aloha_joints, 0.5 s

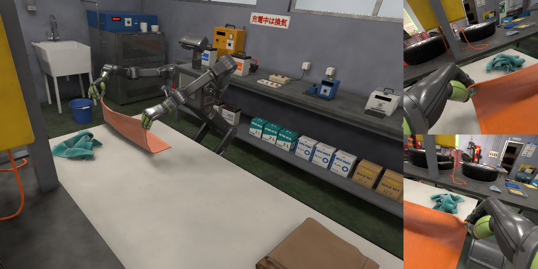R joints 71 55 -56 93 77 -50 38, 611 -222 973, 20 51 -84, 97 4 25, 0, tips 17 37 122, 22 48 125, 5 43 123, -12 47 122, -28 84 110. L joints -34 143 13 100 13 2 147, 594 247 979, 25 -39 -88, -96 -3 -26, 0, tips 16 -38 124, 22 -51 126, 4 -49 126, -13 -47 122, -28 -49 109. Torso joints 304. Base. Camera 1199 1222 1549, -64 -61 -47, -72 69 8
[-0.589, 2.498, 0.228, 1.743, 0.234, 0.026, 2.563, 0.00, 0.016, -0.038, 0.124, 0.022, -0.051, 0.126, 0.004, -0.049, 0.126, -0.013, -0.047, 0.122, -0.028, -0.049, 0.109, 1.247, 0.967, -0.971, 1.620, 1.347, -0.876, 0.655, 0.00, 0.017, 0.037, 0.122, 0.022, 0.048, 0.125, 0.005, 0.043, 0.123, -0.012, 0.047, 0.122, -0.028, 0.084, 0.110, 0.304, 0.000, 0.000, 0.000]

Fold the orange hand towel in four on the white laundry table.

[-0.696, 2.435, 0.307, 1.715, 0.195, -0.041, 2.502, 0.00, 0.022, -0.082, 0.097, 0.018, -0.023, 0.111, 0.005, -0.035, 0.117, -0.013, -0.047, 0.122, -0.028, -0.049, 0.109, 1.193, 0.938, -0.983, 1.598, 1.286, -0.797, 0.651, 0.00, 0.021, 0.073, 0.102, 0.017, 0.023, 0.111, 0.005, 0.034, 0.118, -0.012, 0.048, 0.122, -0.028, 0.084, 0.110, 0.304, 0.000, 0.000, 0.000]
